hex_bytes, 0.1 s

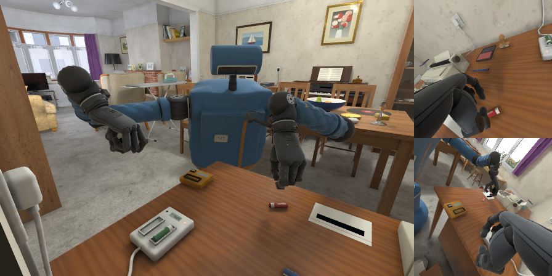R -219 221 498, 0 100 0, 97 0 -23, 6, tips 17 30 108, 25 62 109, 6 44 75, -13 40 66. L 188 292 456, -7 100 2, -9 -3 100, 6, tips 17 -30 107, 25 -63 109, 6 -44 75, -13 -40 67. Camera 1108, 0 33 94, 100 1 0

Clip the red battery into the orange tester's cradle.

7FF8028008008007FFEE58008008008008008008008008008008008007DE7EA86F8337BB7D0EEC800800800800800800800800800800800800
